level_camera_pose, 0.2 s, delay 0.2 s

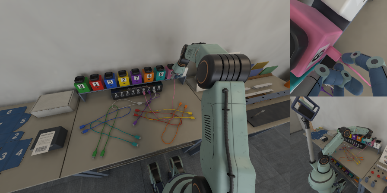R 238 496 658, -8 95 30, 33 31 -89, 22, tips 0 28 102, 12 8 144, -13 8 144. Base. Camera 644, 0 75 66, 100 0 0
R560624414492595530533531411022t500500500i500500500m500500500 B500500500

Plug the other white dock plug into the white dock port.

R560624414491595531532532411027i504501503m497502502
